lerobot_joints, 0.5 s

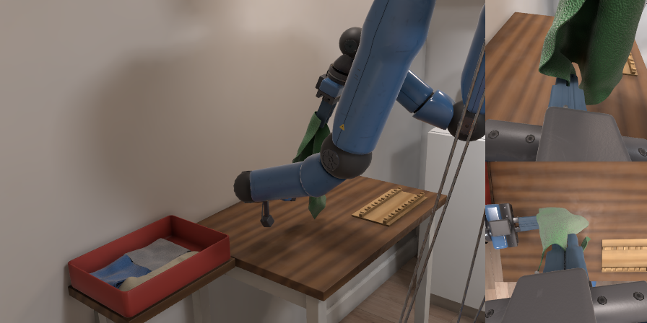R joints -20 5 125 -5 -106 7, 483 -86 307, 40 7 -91, 18 -98 1, 6. L joints -4 14 55 76 -73 -113, 519 -24 135, 13 -94 -33, -99 -10 -11, 2. Torso joints 790. Base. Camera -380 1066 702, 67 -67 -33, -72 -70 -5
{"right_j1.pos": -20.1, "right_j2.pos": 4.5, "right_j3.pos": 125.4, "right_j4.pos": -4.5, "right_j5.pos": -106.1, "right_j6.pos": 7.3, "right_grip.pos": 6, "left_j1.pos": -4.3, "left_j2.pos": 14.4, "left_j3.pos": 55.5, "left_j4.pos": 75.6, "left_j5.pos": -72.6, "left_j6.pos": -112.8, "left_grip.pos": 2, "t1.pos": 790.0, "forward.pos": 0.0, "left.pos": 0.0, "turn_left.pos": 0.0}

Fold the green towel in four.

{"right_j1.pos": -17.6, "right_j2.pos": 1.9, "right_j3.pos": 124.3, "right_j4.pos": -1.9, "right_j5.pos": -101.6, "right_j6.pos": -1.3, "right_grip.pos": 2, "left_j1.pos": -3.2, "left_j2.pos": 8.4, "left_j3.pos": 79.2, "left_j4.pos": 57.2, "left_j5.pos": -79.0, "left_j6.pos": -101.5, "left_grip.pos": 0, "t1.pos": 790.0, "forward.pos": 0.0, "left.pos": 0.1, "turn_left.pos": 0.0}
